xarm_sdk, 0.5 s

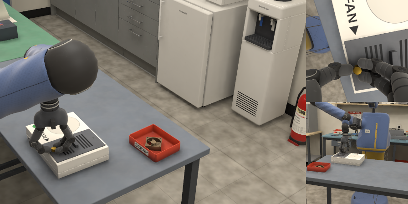R 545 -217 68, 0 -1 -100, 96 -29 0, 8, tips 0 -19 159, 15 11 160, -15 13 161. Camera 14 -1387 1020, 55 66 -51, 79 -62 5
arm.set_servo_cartesian([544.7, -216.6, 68.2, 180.0, 0.3, 73.0])
arm.set_gripper_position(46)
arm.move_thumb(0.0, -19.2, 158.9)
arm.move_index(15.2, 10.6, 160.3)
arm.move_middle(-15.2, 12.5, 160.7)

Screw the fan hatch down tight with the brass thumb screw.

arm.set_servo_cartesian([544.8, -216.3, 68.4, 179.8, 0.6, 44.2])
arm.set_gripper_position(0)
arm.move_thumb(0.0, -14.3, 156.9)
arm.move_index(15.2, 8.1, 158.2)
arm.move_middle(-15.2, 8.4, 158.3)
